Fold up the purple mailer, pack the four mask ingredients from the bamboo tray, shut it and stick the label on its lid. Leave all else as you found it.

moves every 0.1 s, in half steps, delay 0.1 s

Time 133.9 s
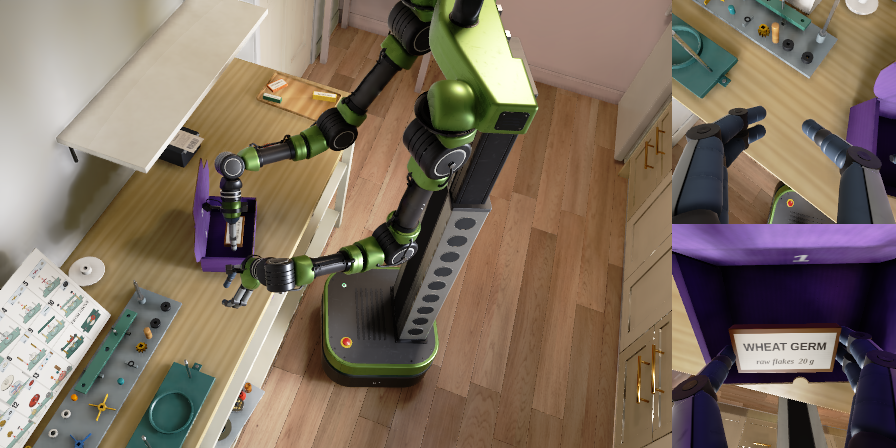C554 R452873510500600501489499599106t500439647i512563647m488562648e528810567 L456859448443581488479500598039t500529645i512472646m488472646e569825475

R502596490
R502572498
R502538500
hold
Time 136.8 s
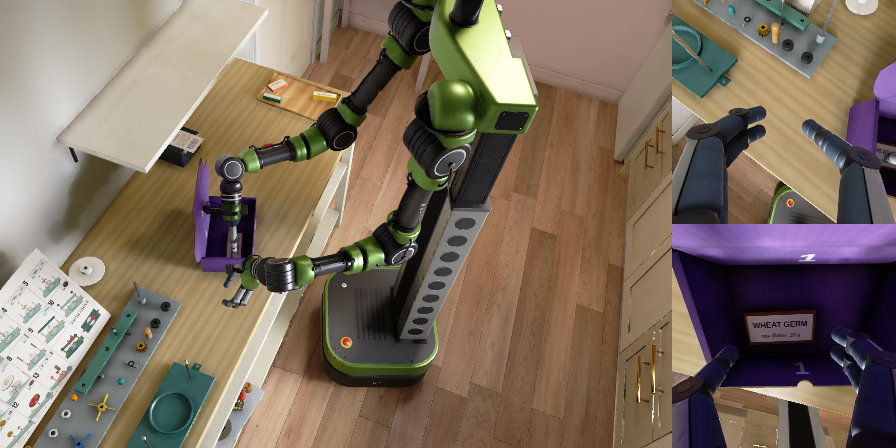C554 R452871510499600500489500599103t500440645i512560647m488560647e527809566 L456859448443581488479500598039t500529645i512472646m488472646e569825475

R505470598498512508500t500504500i500497500m500497500
R506482626498516512500t500509501i500493501m500494501
R508488642498516514500t500501500i500499500m500499500
R508490646500518514500t500498500
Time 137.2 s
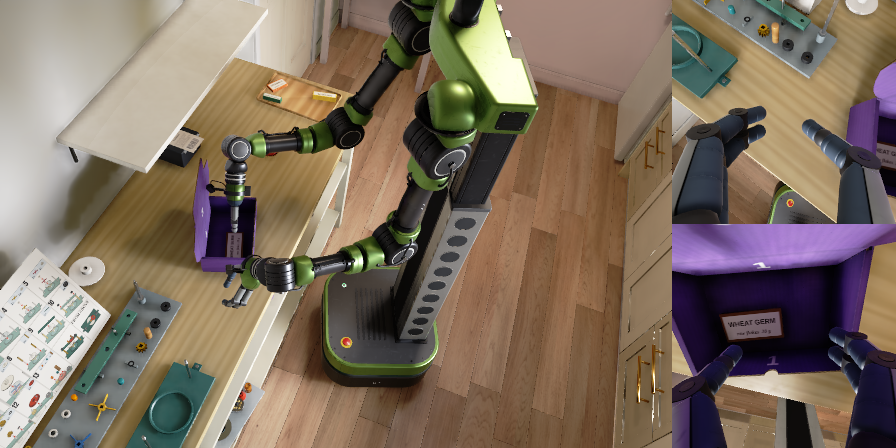C554 R452866525495600499496501600093t500446646i512556647m488556647e534815573 L456859448443581488479500598039t500529645i512472646m488472646e569825475

R508490648500518514500
R508490648500518514500
R508492646500518516500
R510492646500518516500
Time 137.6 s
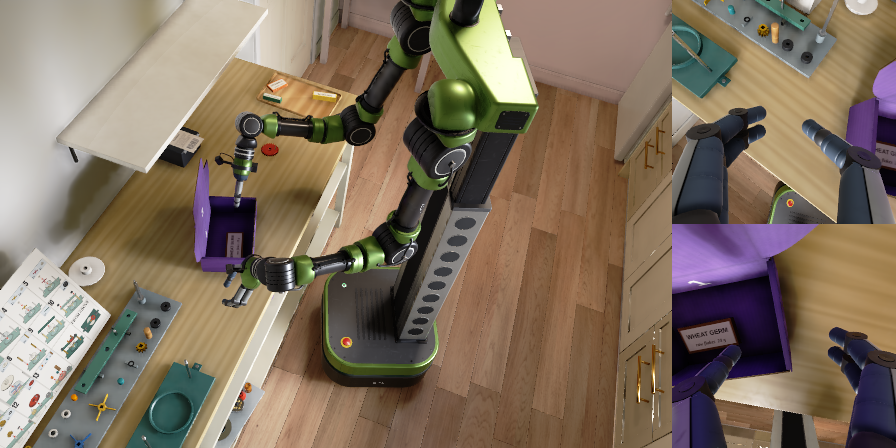C554 R453865549486599499505502600097t500442646i512557647m488557647e545820583 L456859448442581488479500598039t500529645i512472646m488472646e569825475

R514494646500518516500
R518496649500518514500
R522498647500520514500
R524500647500520512500
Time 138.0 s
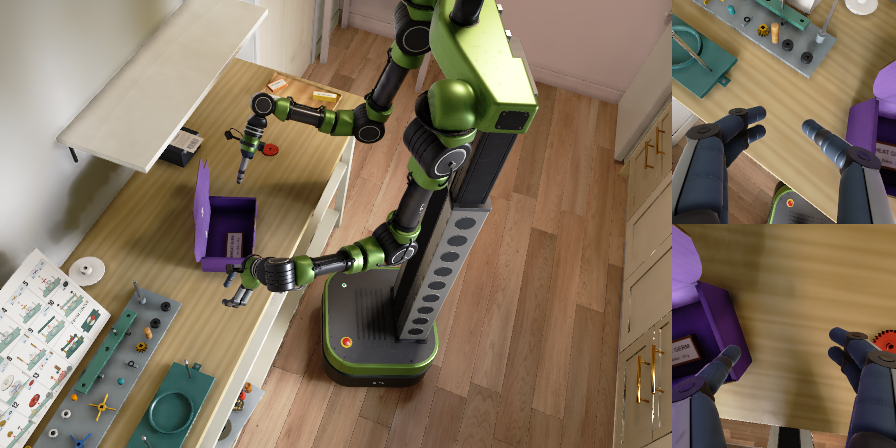C554 R455864573478598500515504599098t500442646i512557647m488557647e554823589 L456859448442581488479500598039t500529645i512472646m488472646e569825475

R526504645500520512500
R526508645500520508500
R526512645500522504500
R524514645498522500500
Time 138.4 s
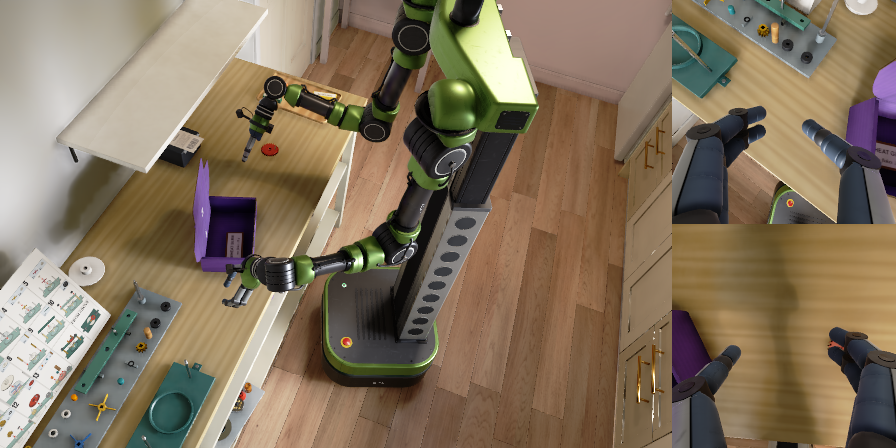C554 R458865597472596502526506596098t500442646i512557647m488557647e561824592 L456859448442581488479500598039t500529645i512472646m488472646e569825475

R524518645498522498500
R524518645498524498500
R524518645498524498500
R524516643498524498500
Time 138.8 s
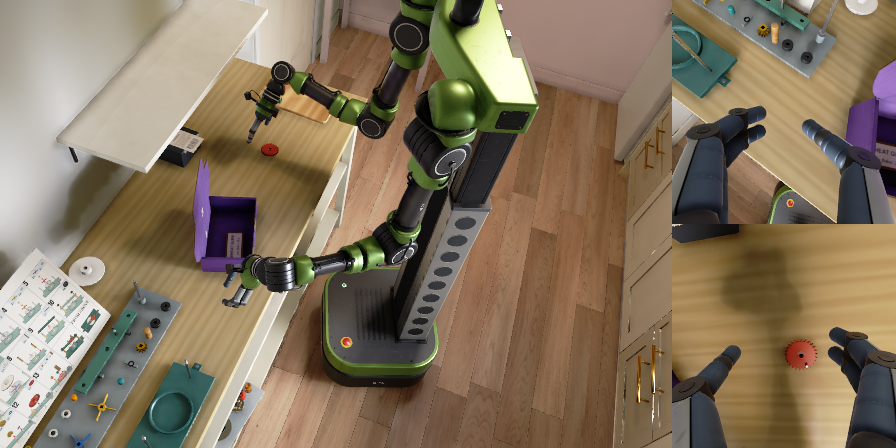C554 R462868620473596503538507592098t500442646i512557647m488557647e561824596 L456859449443581488479500598039t500529645i512472646m488472646e569825475

R524518643498522498500
R524516645498522496500
R524518645498524494500
R524516645500524492500
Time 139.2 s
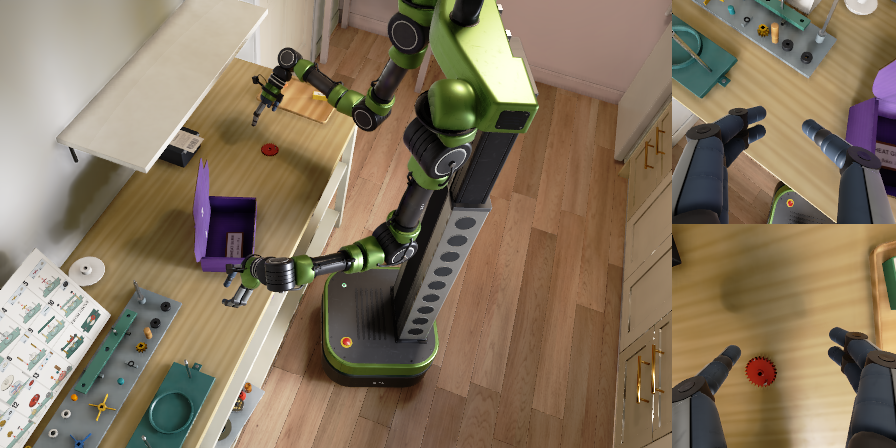C554 R465871644475597505549508587098t500442646i512557647m488557647e557823602 L456859449442581488479500598039t500529645i512472646m488472646e569825475

R524514643500524492500
R524514643502524492500
R524512643500524490500
R524514643500524490500
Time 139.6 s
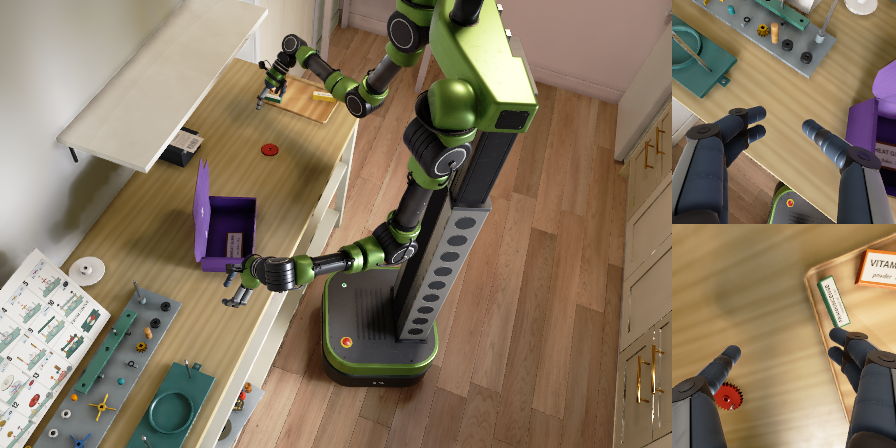C554 R469874670481598508562506578098t500442646i512557647m488557647e550818616 L456859449443581488479500598039t500529645i512472646m488472646e569825475

R522512643500522490500
R524514643502522490500
R522512643502522490500
R520516623502520492500
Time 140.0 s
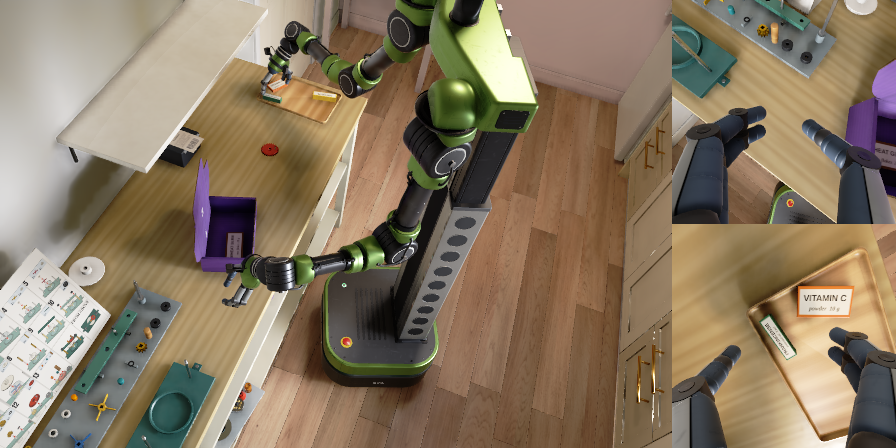C554 R472876691487599509571503571098t500442646i512557647m488557647e545812627 L456859449443581488479500598039t500529645i512472646m488472646e569825475

R515522588502516494500
R511524548
R507516520
hold
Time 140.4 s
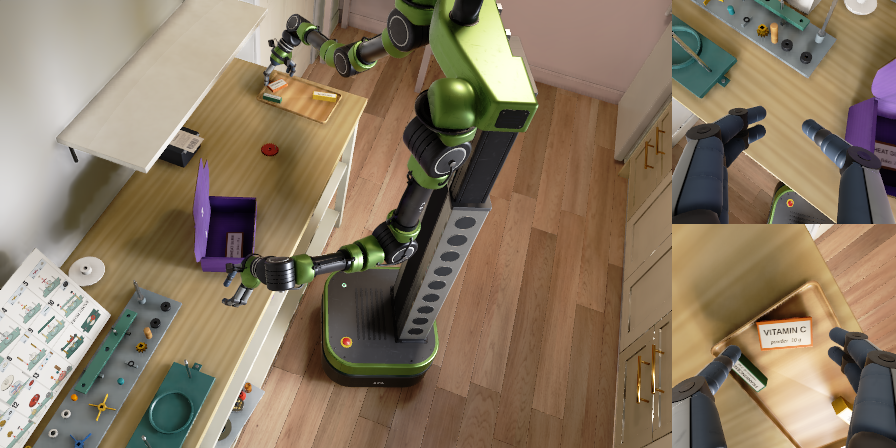C554 R475880706491599510577500564098t500442646i512557647m488557647e539802642 L456859449443581488479500598039t500529645i512472646m488472646e569825475

hold
hold
hold
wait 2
R502498496
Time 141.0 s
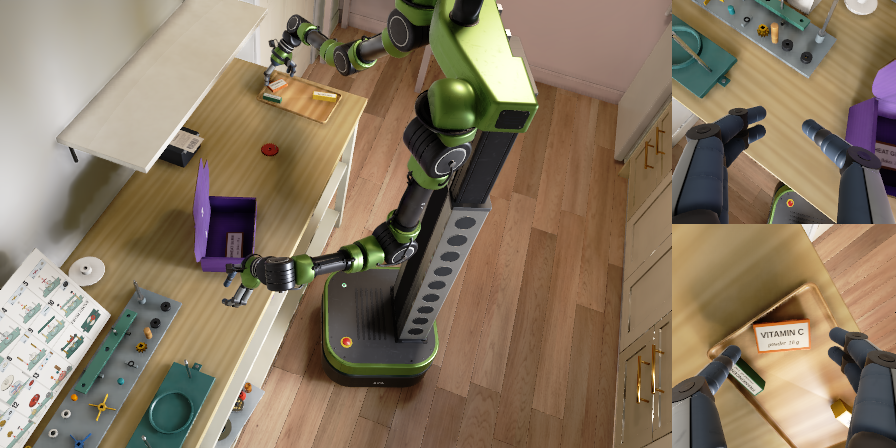C554 R475881706491599511577500564098t500442646i512557647m488557647e539801642 L456859449443581488479500598039t500529645i512472646m488472646e569825475

R500498494
hold
hold
hold
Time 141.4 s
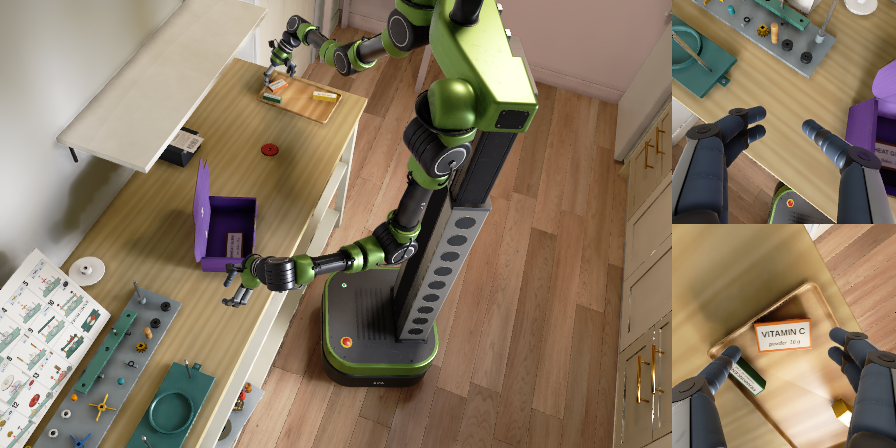C554 R475881705491599511577500564098t500442646i512557647m488557647e539802641 L456859449443581488479500598039t500529645i512472646m488472646e569825475

hold
R502512502500510500500t500504500i500495500m500496500
R502528506500516500500
R502542506498516500500t500504500m500496500
R502544504t500504500i500495500m500496500
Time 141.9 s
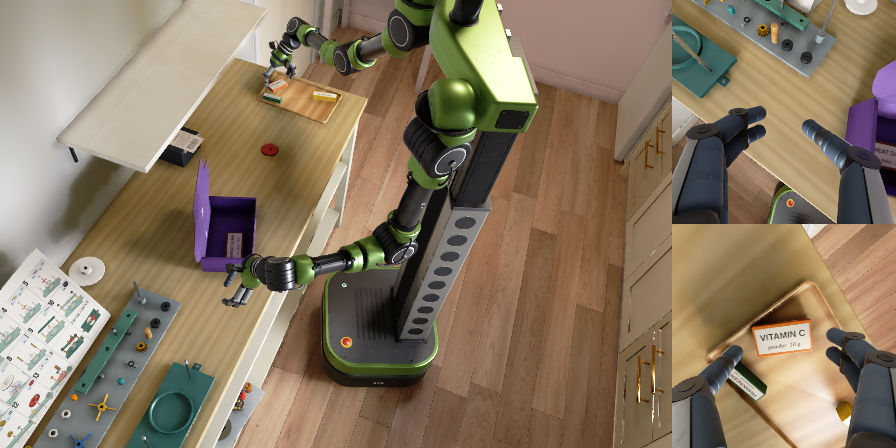C554 R475884706492599511580500560091t500445646i512553647m488554647e539801642 L456859449443581488479500598039t500529645i512472646m488472646e569825475

R502532502t500504500i500495500m500496500
Rt500504500i500495500m500496500
Rt500504500i500495500m500496500
Rt500504500i500495500m500495500
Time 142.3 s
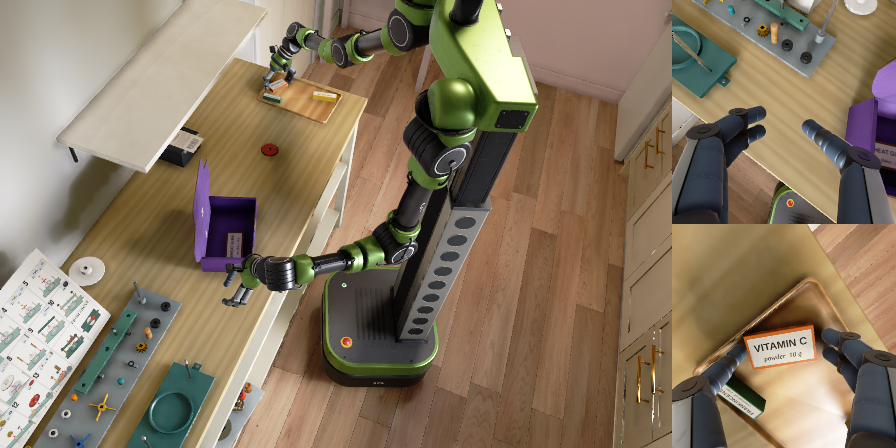C554 R474889707492599511581500558082t500450646i512548647m488550647e537797646 L456859449443581488479500598039t500529645i512472646m488472646e569825475

Rt500504500i500495500m500495500
Rt500504500i500495500m500495500
Rt500504500i500495500m500495500
Rt500499500i500499500m500495500
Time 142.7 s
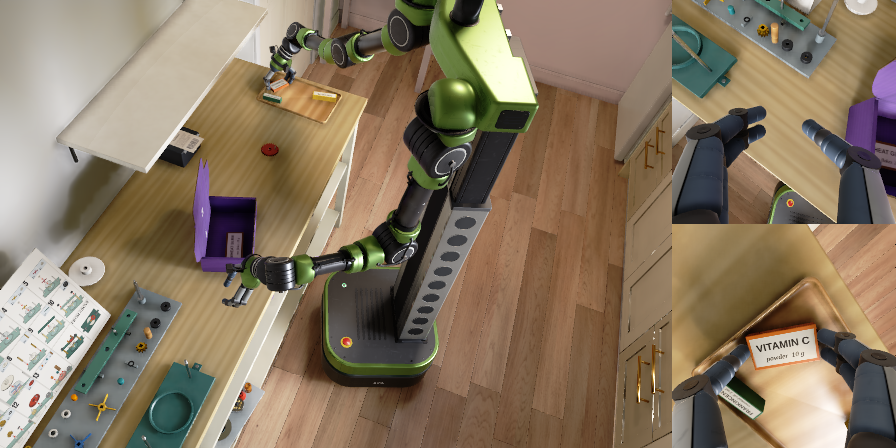C554 R475889707492599511581500558075t500453646i512543647m488547646e537797646 L456859449443581488479500598039t500529645i512472646m488472646e569825475

Rt500499500i500501500m500494500
hold
Rm500494501
Rm500499501
R502496498t500504500i500497500m500496501
R502490496t500509500i500493500m500493500
R502472496t500512499i500491499m500490499
